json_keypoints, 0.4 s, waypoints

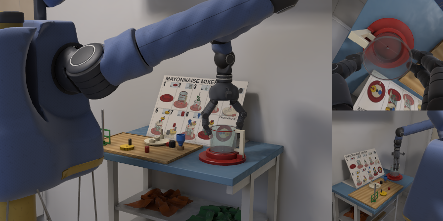R 614 -331 116, 0 -1 -100, -69 72 -1, 91, tips 0 -59 177, 15 55 178, -15 55 178. Camera -806 -1283 514, 74 64 -19, 66 -75 0
{"arm": {"points": [613.3, -330.6, 236.3, 652.1, -371.5, 116.8, 575.6, -291.1, 115.9], "thumb": [0.0, -58.8, 176.8], "index": [15.2, 54.8, 178.1], "middle": [-15.2, 54.6, 178.1]}}

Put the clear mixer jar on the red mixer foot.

{"arm": {"points": [612.1, -331.5, 235.0, 644.6, -364.3, 115.4, 582.1, -298.7, 114.7], "thumb": [0.0, -52.3, 176.3], "index": [15.2, 48.7, 177.6], "middle": [-15.2, 48.6, 177.6]}}
